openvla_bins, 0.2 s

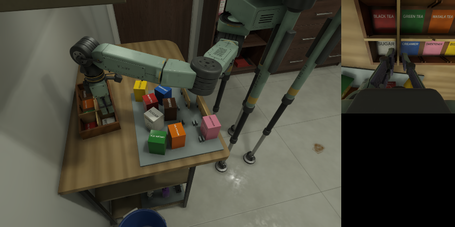R -255 -25 747, 0 66 75, -36 -70 62, 19. Base. Camera 1410, 1 -66 -75

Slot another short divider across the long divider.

128 126 126 128 128 128 40 128 128 128
